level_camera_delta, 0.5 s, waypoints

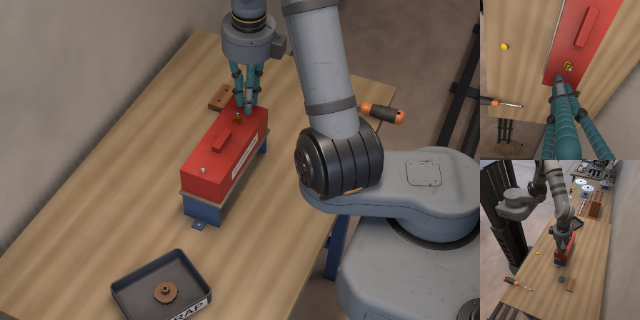R 18 912 984, 0 100 0, -80 0 -60, 17. Base. Camera 1059, 0 74 67, 100 0 0

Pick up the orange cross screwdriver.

R508470502501494501540 B500500500
